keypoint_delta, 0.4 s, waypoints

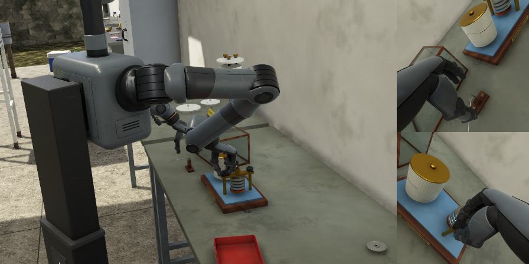R 55 710 1554, 1 100 0, 89 0 46, 16, tips 17 27 123, 25 61 125, 6 59 124, -13 41 59. L -84 745 1859, 1 100 0, -99 1 17, 68, tips 17 -4 124, 27 -89 125, 6 -89 125, -16 -88 121. Base. Camera 837, -2 34 94, 100 6 0

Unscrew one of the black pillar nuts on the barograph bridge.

R499500501526500496471500504t504531488i499482493m500486493r500501498 L500500500504500500496500501t500500500i500499500m500500500r500500500 B500500500
